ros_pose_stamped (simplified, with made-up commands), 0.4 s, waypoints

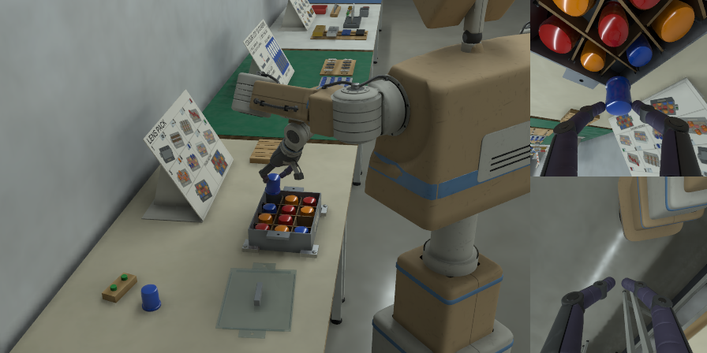R 250 -323 95, 0 1 -100, 21 98 1, 8, tips 0 -13 146, 0 12 146. L 529 170 126, 57 2 -82, -1 100 2, 37, tips 0 27 146, 0 -26 147. Base. Camera -811 945 933, 78 -43 -46, -50 -86 -4
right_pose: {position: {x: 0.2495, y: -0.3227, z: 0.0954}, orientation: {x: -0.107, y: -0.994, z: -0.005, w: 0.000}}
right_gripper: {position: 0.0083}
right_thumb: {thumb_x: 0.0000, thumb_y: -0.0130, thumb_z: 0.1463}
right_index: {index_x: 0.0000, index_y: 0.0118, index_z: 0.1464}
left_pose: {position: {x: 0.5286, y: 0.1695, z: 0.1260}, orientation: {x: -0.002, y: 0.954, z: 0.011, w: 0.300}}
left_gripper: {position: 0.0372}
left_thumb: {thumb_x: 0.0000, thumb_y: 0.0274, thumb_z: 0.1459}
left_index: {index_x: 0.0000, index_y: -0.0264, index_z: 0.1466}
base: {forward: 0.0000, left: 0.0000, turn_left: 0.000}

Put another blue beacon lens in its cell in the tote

right_pose: {position: {x: 0.2496, y: -0.3228, z: 0.0953}, orientation: {x: -0.107, y: -0.994, z: -0.005, w: 0.000}}
right_gripper: {position: 0.0075}
right_index: {index_x: 0.0000, index_y: 0.0116, index_z: 0.1465}
left_pose: {position: {x: 0.5272, y: 0.1718, z: 0.1190}, orientation: {x: -0.002, y: 0.954, z: 0.011, w: 0.300}}
left_gripper: {position: 0.0224}
left_thumb: {thumb_x: 0.0000, thumb_y: 0.0256, thumb_z: 0.1454}
left_index: {index_x: 0.0000, index_y: -0.0233, index_z: 0.1467}
base: {forward: -0.0003, left: 0.0001, turn_left: 0.000}
